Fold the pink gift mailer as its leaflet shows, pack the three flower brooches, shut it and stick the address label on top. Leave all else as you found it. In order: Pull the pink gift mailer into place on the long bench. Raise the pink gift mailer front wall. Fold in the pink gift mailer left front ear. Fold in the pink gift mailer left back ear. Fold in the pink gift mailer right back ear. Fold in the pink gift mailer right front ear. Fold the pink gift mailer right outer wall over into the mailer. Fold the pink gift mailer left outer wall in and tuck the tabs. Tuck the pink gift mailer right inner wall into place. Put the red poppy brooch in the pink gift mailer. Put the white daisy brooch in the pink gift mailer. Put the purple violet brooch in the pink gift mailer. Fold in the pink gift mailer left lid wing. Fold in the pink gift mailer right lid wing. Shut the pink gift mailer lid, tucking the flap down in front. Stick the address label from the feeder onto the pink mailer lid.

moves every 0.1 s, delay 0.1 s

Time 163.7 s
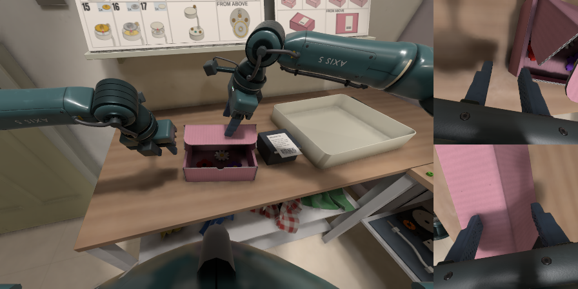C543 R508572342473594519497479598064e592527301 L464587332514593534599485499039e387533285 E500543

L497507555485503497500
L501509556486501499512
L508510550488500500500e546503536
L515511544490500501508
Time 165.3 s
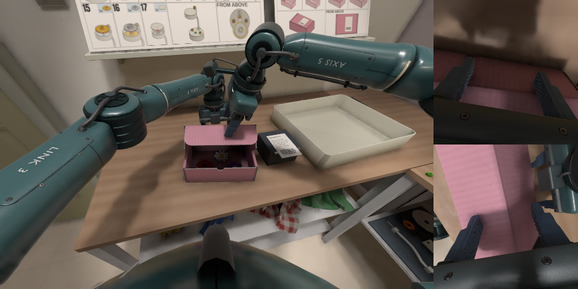C543 R508572342473594519497479598064e592528301 L503606368509599493600492502079e457545310 E500543

hold
hold
R500506496500501500500
R500513492
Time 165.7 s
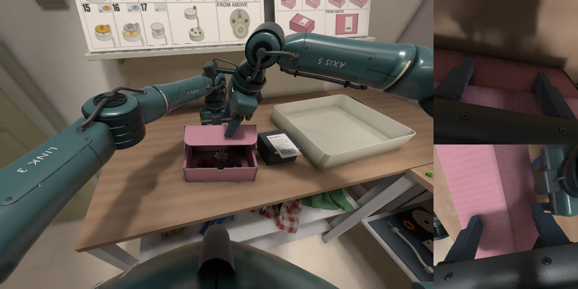C543 R508572342473594519497479598064e592528301 L503607368509599493600492502079e456546310 E500543

R500518493
R500519497501500500500 L500500500
R500520501502500500500
R500520503503500500500
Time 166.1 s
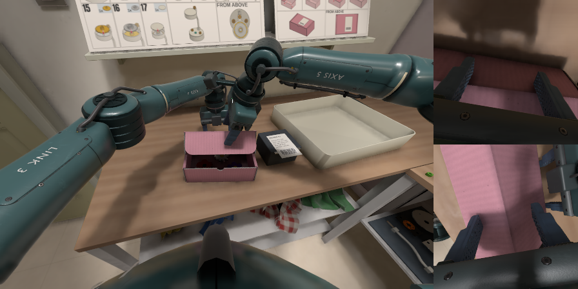C543 R508579339474594520498479598064e593530301 L503606368509599493600491502079e456546310 E500543

R500520505505501500500
R500520506507501500500
R501519506506500500500
R501519504505500500500
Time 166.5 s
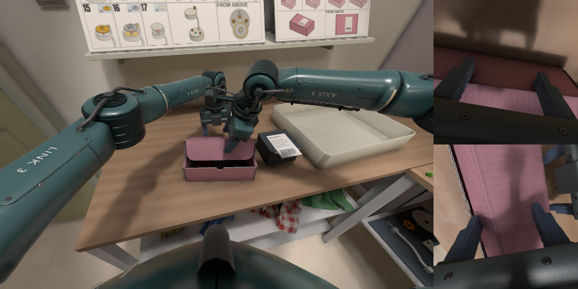C543 R508587340473593526498473596065e594534301 L503606368509599493600491502079e456546310 E500543

R501519503501500500500
R501517500497500500500
R500516499493500500500
R500514498492500499509
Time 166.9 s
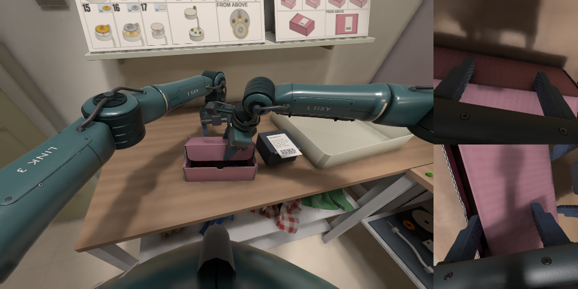C543 R508594340473593526498472596065e594538302 L503606368509599493600491502079e456546310 E500543

R500510494494500499500
R501505492497500500522
R501501491498500500500e501496499
R500500490497500500516
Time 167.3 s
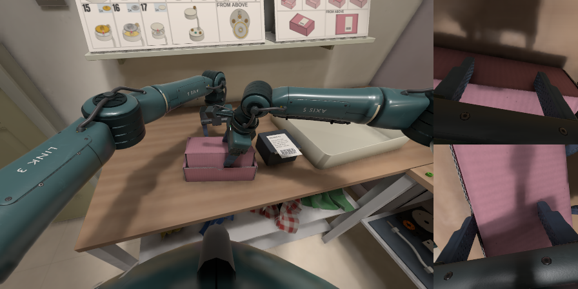C543 R508597338474594519498479598083e594539302 L503606368509599493600491502079e456546310 E500543

R499504489496500500500
R500510490496500500500
R500516492496500500500
R500518495497500500500
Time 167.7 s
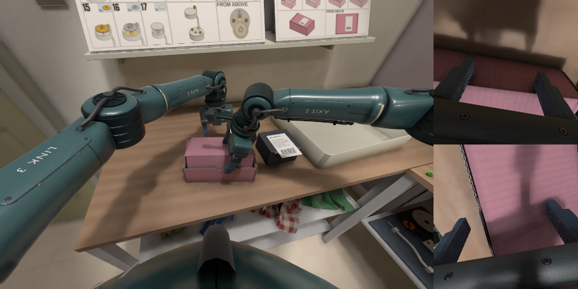C543 R508598334474595516498483599100e594539302 L503606368509599493600491502079e456545310 E500543

R500517497
R500514499
R501509499
hold
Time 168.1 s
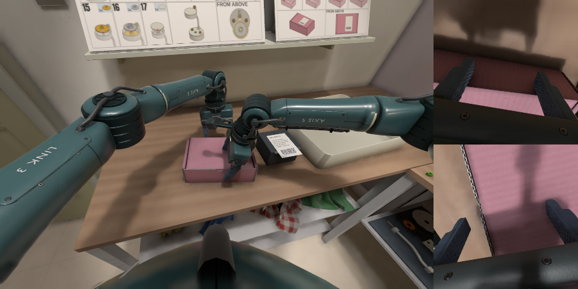C543 R508603333473595515498484599099e594541302 L503606368509599493600491502079e456545310 E500543

hold
R500494499497500499493 L500488503
R501481499 L499474506500500500493
R504467499500500500493 L493465505501500498500
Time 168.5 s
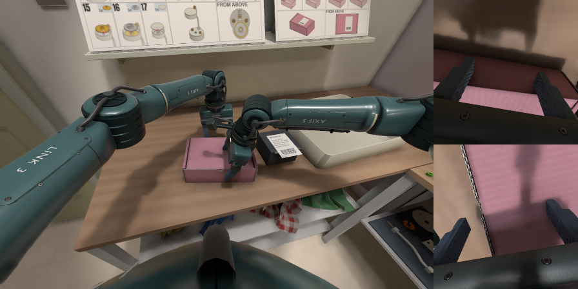C543 R509603333474595514498485599096e594541302 L503604368509599493600491502079e457545310 E500543

R511464498504499500493 L485464502502500496493
R526473496510498500493 L475467498503499494493
R543484494515497500493 L469472492504499493493
R552491493519497500493e552499458 L472478491504499494493
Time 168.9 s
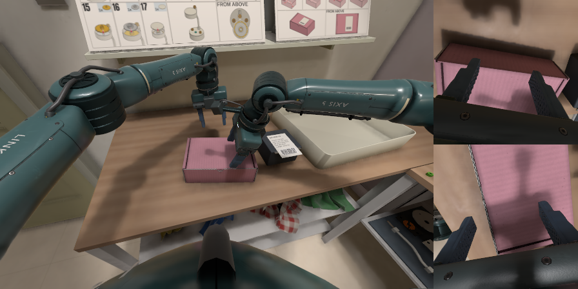C543 R514589332474594520497478597082e601535297 L497589369514599496599486502065e445537310 E500543

R553494493520497500493e551502450 L480485493503500496493
R554495493520497500493 L490493496501500497493
R554495492520497499493 L497498499500500499493
R554495491520497499493 L500500500499500500493
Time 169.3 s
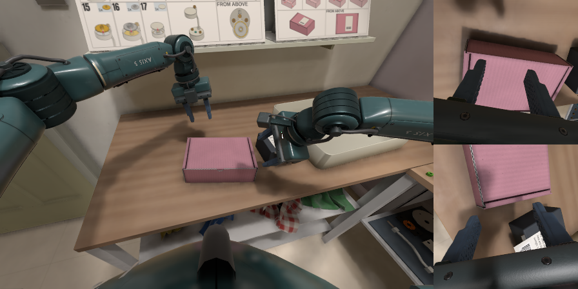C543 R537586329472584546492450586068e623536276 L488582366521598501598479502051e428533308 E500543

R553495491520497500493 L500500500499500500493
R553496492519497500493 L500501500500500500493
R548498495518497499493 L500501500500500500493
R530509508513498499493 L500500500500500500493
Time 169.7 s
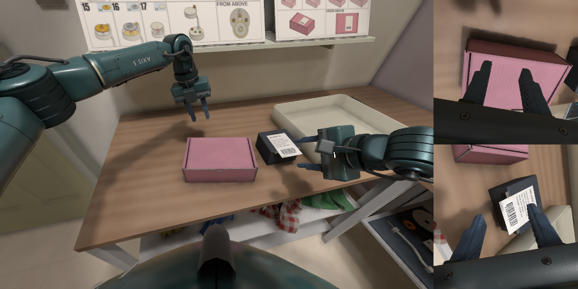C543 R560583325469567568489427567054e636543240 L488582366521598501598479502037e428533308 E500543

R511520520507499500493 L500500500500500500493
R498523522503500500493 L499501501500500500493
R495518517501500500493 L499501500500500500493
R496509509500500500496 L500500499500500500493
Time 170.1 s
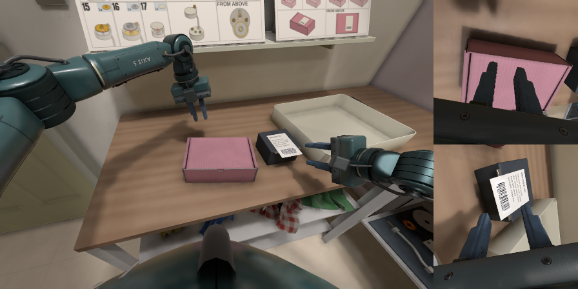C543 R567590331468557576487418556040e636544236 L488582366521598501598479502023e428533308 E500543

R499503503 L501500500500500500493
L500500500500500500494
L500500500500500500496
L500500500500500500497
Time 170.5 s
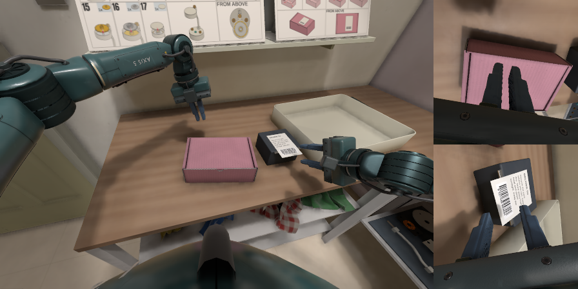C543 R566592333467557575487418556036e636545239 L488582366521598501598479502010e428534308 E500543

L500500500500500500497
hold
R498504505
R496508511500500500497
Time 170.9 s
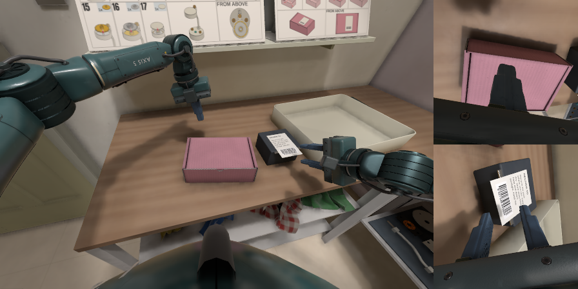C543 R566592333468557575487418556036e636545239 L488582366521598501598479502000e428534308 E500543

R494511514
R494511514500500500497
R495510514e497500519
R495509513e496499518
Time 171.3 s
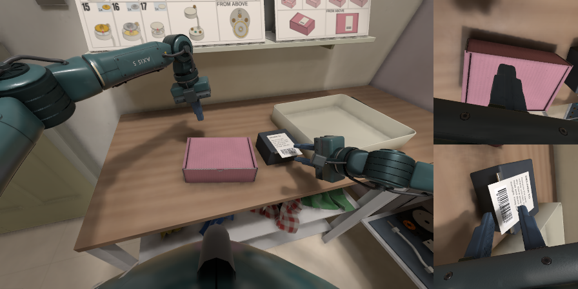C543 R564596339467557575487418556032e635545247 L488582366521598501598479502000e428533308 E500543

R497506508
R499504504500499500500
hold
R500499500500500500495
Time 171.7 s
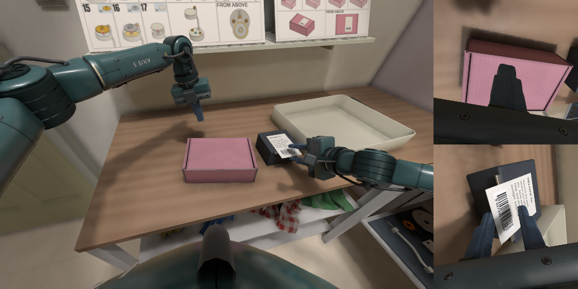C543 R563600342467557575486418556032e634546252 L488583366521598501598479502000e428534308 E500543

hold
hold
R500500500500500500495
hold
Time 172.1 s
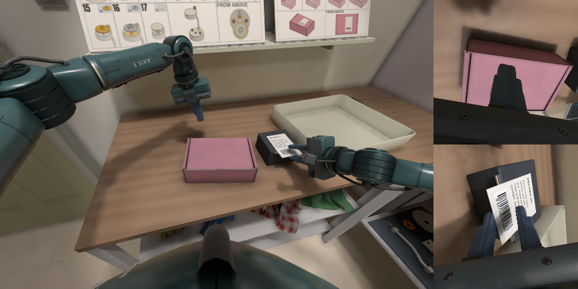C543 R563600342467557575486418556027e634546252 L488583366521598501598479502000e428534308 E500543

R500500500500500500495
hold
R499500501501500500495
hold
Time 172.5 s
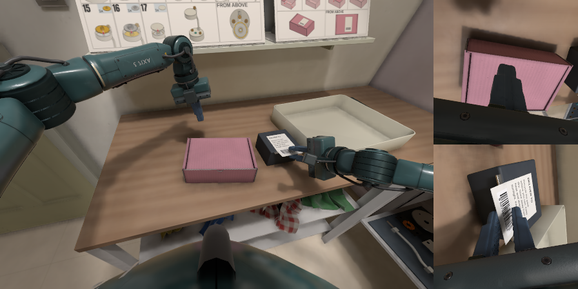C543 R563600342467557575486418556017e634546252 L488583366521598501598479502000e428534308 E500543

R499500502500500500497
hold
R499500502500500500497
hold
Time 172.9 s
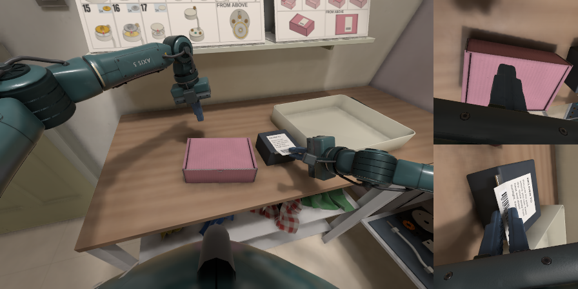C543 R563599342467557575486418556009e634546252 L488583366521598501598479502000e428534308 E500543

R500501499500500500497
hold
hold
R501505497
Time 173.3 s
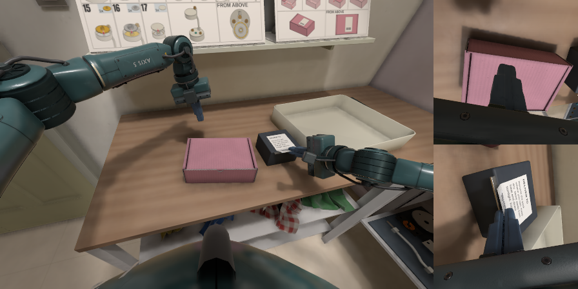C543 R563598343467556576487417554000e634546252 L488583366521598501598479502000e428534308 E500543

hold
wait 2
R502499495
R503492492
R504481489
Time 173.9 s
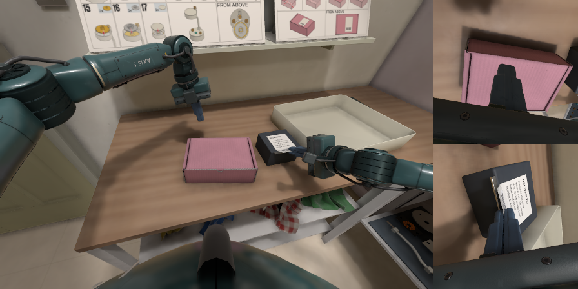C543 R563598343467556576487417555000e634546252 L488583366521598501598479502000e428534308 E500543

R505474490
R505470489
R505467487
R505465486
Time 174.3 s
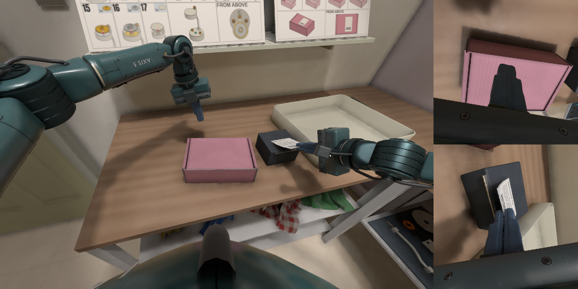C543 R565588338468557576486418556000e635544244 L488583366521598501598479502000e428534308 E500543

R505466487
R505472489
R503480492
R502489496500500501500
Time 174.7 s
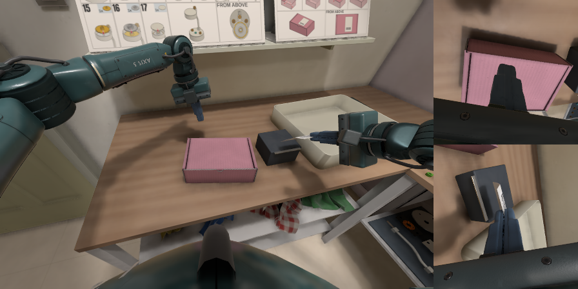C543 R567574332468557576486418556000e636543236 L488583366521598501598479502000e428534308 E500543

hold
hold
hold
hold
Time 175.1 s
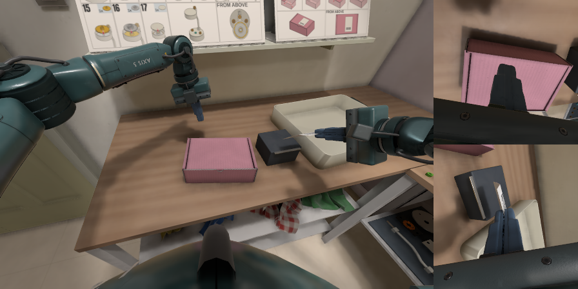C543 R567571331467557576487418556000e636543234 L488583366521598501598479502000e428534308 E500543

R488501504500502500500 L500500501
R474501507500505500500 L500500502
R461502510500507500500
R455502512500509500500e483484569
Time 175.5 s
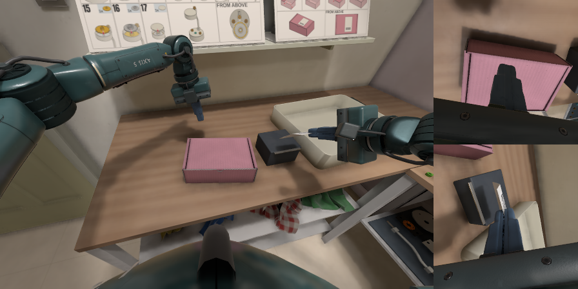C543 R562571333470557576488418556000e636542241 L488583366521598501598479502000e428534309 E500543

R451502512500510500500e474482576
R452502512501509500500
R454505509500507501500
R456506507500505501500
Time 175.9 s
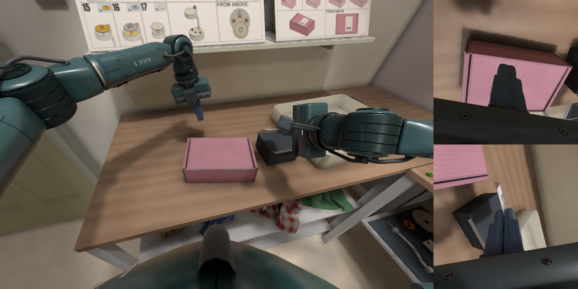C543 R542572338480557580495418557000e625536272 L488583366521598501598479502000e428534308 E500543

R458507505500503500500
R460509504
R462510503e463501530
R463510502e462502526
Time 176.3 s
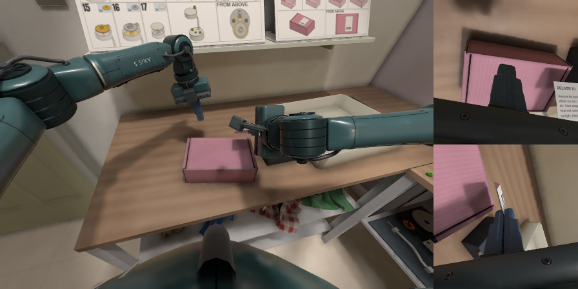C543 R524575340485557581499418557000e607536293 L488583366521598501598479502000e428534308 E500543

R467511501e466505521
R474515500e473507515
R485517497e483509509 L500500500
R493516494
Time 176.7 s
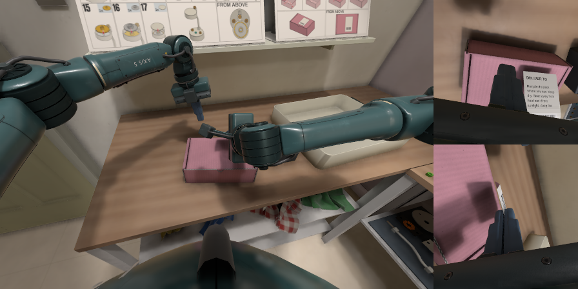C543 R510581341485557581499418558000e592538302 L488583366521598501598479502000e428534308 E500543

R498515492
R500515491
R500515491
R500516492
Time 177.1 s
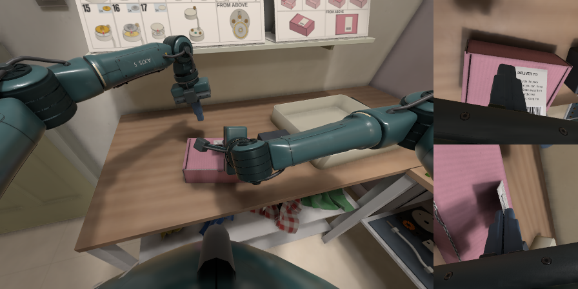C543 R508588338484557581499418558000e590543304 L488583366521598501598479502000e428534308 E500543

R500516493
R500515494
R500514495
R500512497
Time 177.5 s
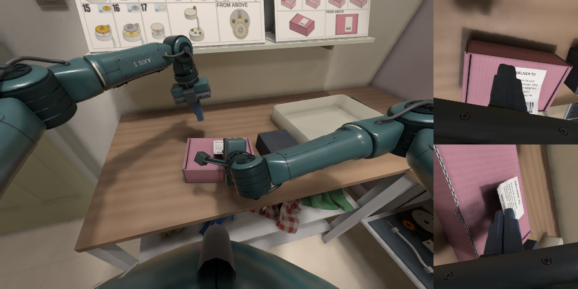C543 R508595335484557581499418558000e589547304 L488583366521598501598479502000e428534308 E500543

R501507499
hold
R500500500
hold
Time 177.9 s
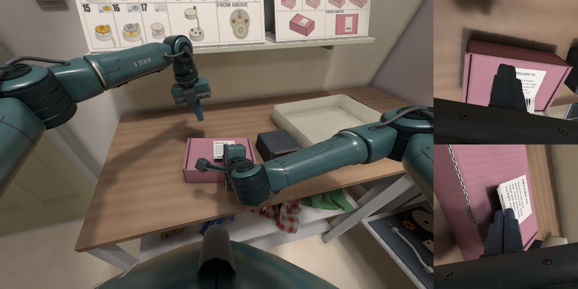C543 R508598334484557581499418557000e588549304 L488583366521598501598479502000e428534308 E500543

L501501499
R500500500 L509507496499500501500
L518514492498500502500
L525518489498500503500
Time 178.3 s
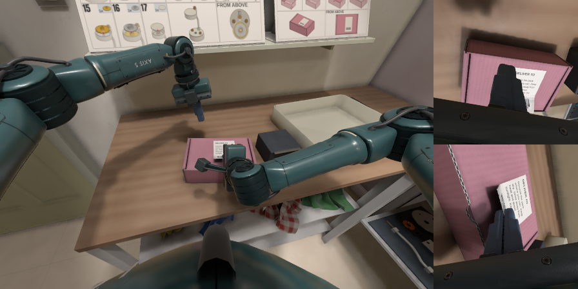C543 R508598334484557581499418558000e588549304 L489584366521598500598479502000e429534309 E500543

L526519488498500503500
L526520487
L525520488499500502500
L523519489498500502500
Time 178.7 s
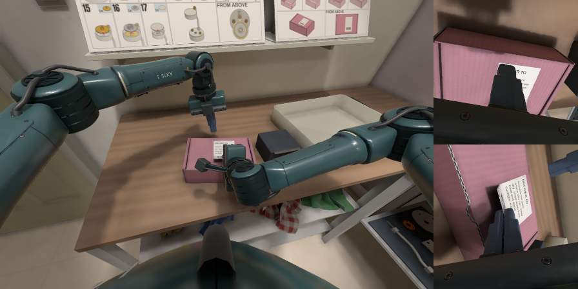C543 R508598334484557581499418558000e588549304 L500592361517599497599483503000e437537310 E500543

L519519492498500502500
L510517496
L503513498
L500502500
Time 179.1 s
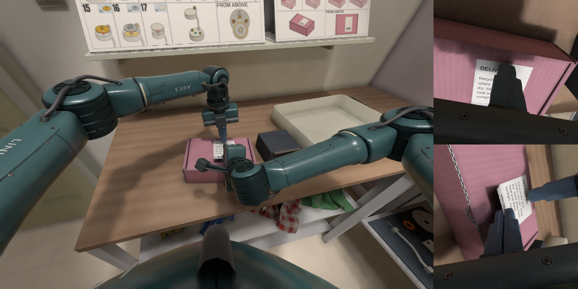C543 R508598334484557581499418558000e588549304 L508600357514599495599486503000e444541311 E500543

L500494498
L500493490
L500497481
L499506485
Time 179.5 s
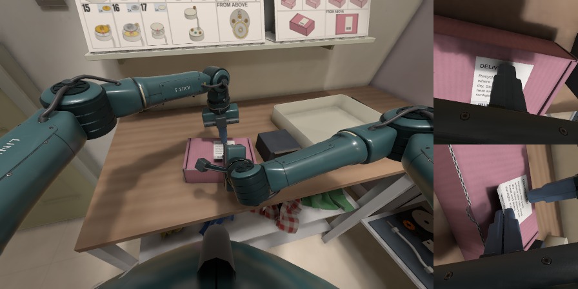C543 R508598334484557581499418558000e588549304 L508599355514599495599486503000e442540311 E500543

L500511494
L500503499
L500493498
L501493489e494492499
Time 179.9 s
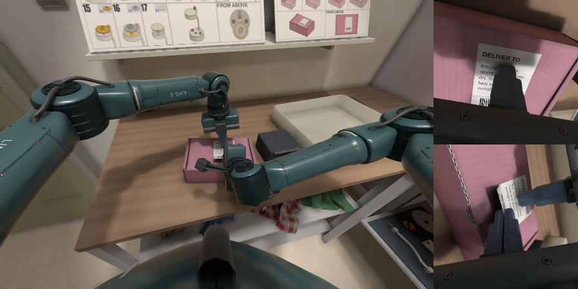C543 R508598334484557581499418558000e588549304 L508601351514599496599486503000e439541311 E500543

L501497481e491491499
L500506486e492500499
R500500500500500500512 L500511495e497507500
R500499500 L500509499e499506500
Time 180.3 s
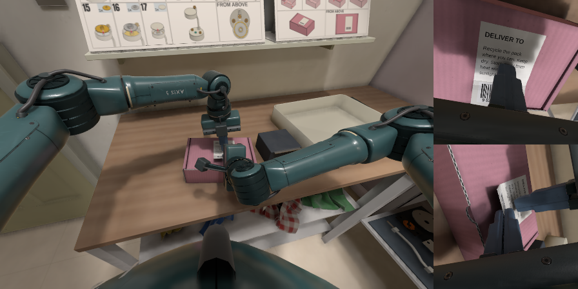C543 R508598334484557581499418558000e588549304 L508600346514599496599486503000e436538310 E500543

R500496500 Le500502500
L500505500
R500498497
R501498492
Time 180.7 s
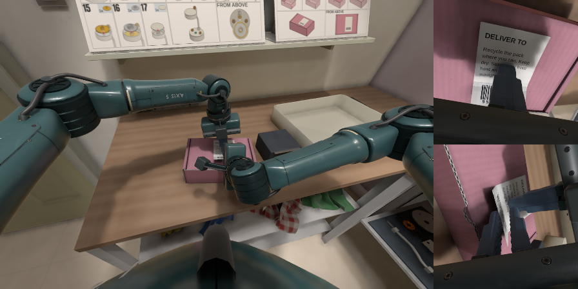C543 R508597334484557581499418557012e588549304 L508601346514599496599486503000e436539310 E500543

R503496486500500500508
R512493487497499499500
R523490492494497497516
R533488499491496496500e540476479 Le501501500
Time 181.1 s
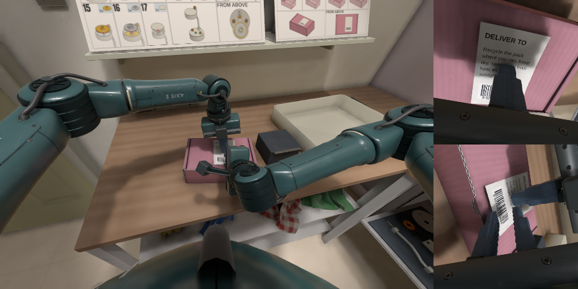C543 R510595329484558580498419559020e591548304 L508601346514599496599486503000e436539310 E500543

R539487504490495495514e547474470 L500504500
R541487506489495495500e548477464 L500498500
R542487506489495495514e542481461 L500493499
R541486506489495495500e537485461 L500492490
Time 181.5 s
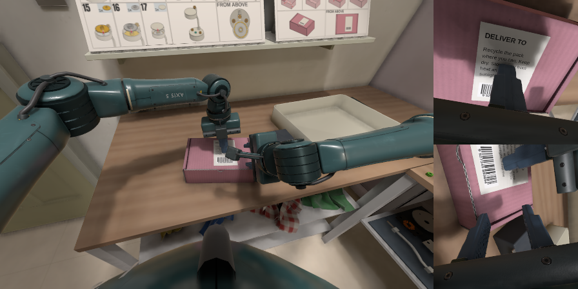C543 R526589330483570569488429569043e609538291 L508601345514599495599486503000e436539310 E500543

R539487505490495496508e528490464 L500497481
R531490503492496497500e520494472 L500506486
R522493502494497497500e512496482 L500511495
R512496502e504498492 L500503499
